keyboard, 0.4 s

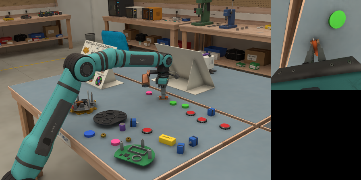R 146 650 1661, 0 100 0, -24 0 -97, 13. Base. Camera 670, -1 34 94, 100 4 0

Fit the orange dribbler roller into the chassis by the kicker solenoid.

> a11 r20 s3 x13
